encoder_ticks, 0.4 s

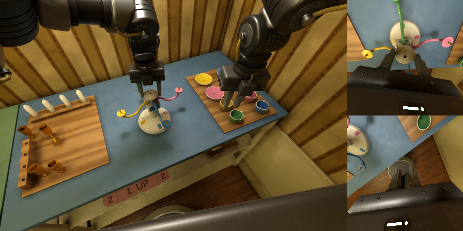R joints 129 35 -118 132 -66 20 12, 411 -235 1010, 0 0 -100, -14 -99 0, 22. L joints 111 -5 -119 77 -64 28 -10, 559 5 944, -1 0 -100, -4 -100 0, 53. Torso joints 691. Base. Camera 124 -12 1378, 59 -9 -80, -16 -99 0
3512,2443,706,3547,1298,2278,2182,22,3312,1989,693,2920,1316,2365,1939,53,691,0,0,2048

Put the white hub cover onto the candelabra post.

3511,2443,705,3546,1298,2278,2181,22,3291,1986,684,2913,1326,2347,1938,43,691,0,0,2048
